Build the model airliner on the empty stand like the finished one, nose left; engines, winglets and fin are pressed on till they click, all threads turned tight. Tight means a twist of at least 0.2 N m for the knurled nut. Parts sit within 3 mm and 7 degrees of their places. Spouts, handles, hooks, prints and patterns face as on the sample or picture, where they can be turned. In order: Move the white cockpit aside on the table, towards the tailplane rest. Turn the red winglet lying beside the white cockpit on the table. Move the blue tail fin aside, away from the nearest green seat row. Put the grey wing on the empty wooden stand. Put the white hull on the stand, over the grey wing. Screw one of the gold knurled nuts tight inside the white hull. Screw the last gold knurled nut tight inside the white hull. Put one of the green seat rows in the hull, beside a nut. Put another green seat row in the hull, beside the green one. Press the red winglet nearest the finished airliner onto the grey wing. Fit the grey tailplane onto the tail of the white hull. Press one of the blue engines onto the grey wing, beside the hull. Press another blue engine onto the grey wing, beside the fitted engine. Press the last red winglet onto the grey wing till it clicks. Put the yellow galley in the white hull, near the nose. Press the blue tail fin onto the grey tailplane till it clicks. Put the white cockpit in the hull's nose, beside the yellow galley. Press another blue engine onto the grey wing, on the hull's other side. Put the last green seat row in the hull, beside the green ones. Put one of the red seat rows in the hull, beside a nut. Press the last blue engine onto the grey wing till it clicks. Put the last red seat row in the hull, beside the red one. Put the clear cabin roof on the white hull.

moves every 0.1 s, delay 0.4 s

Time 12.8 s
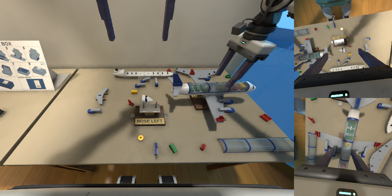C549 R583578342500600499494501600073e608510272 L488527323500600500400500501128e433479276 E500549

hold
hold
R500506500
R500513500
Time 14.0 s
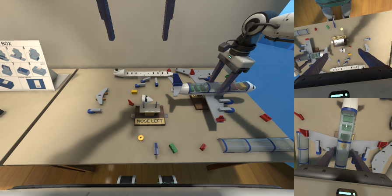C549 R583593345500600500496500600073e608516275 L488527323500600500400500501128e433479276 E500549

R500505500
hold
hold
R500499500500501501460
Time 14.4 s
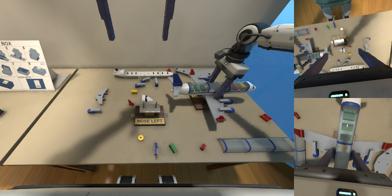C549 R583598345500600500496500600073e609518275 L488527323500600500400500501128e433479276 E500549

R500499500500501501460
R500500500500500500460
hold
R500500500500500500460
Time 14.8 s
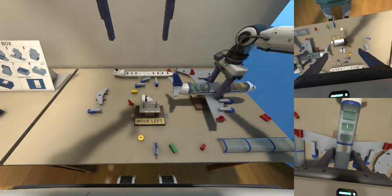C549 R583599345500600500496500600073e609518275 L488527323500600500400500501128e433479276 E500549

R500500500500500500490
R500500500500500500490
R500500500500500500490
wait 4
R500491500e499494499
R500484500500502500500e498490498
R499481502501509500500
R499485502501514500500
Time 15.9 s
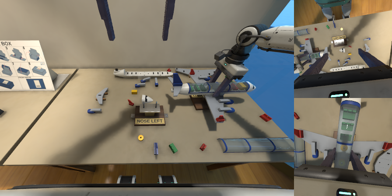C549 R583599345500600500497500600056e609518275 L488527323500600500400500501128e433479276 E500549

R500492501500510501500
R500501500
R499502500
Re502505500
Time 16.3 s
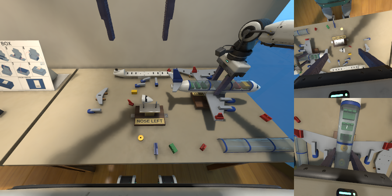C549 R583595345500600500509500600056e608516275 L488527323500600500400500501128e433479276 E500549

R499494500501500500500
hold
hold
hold
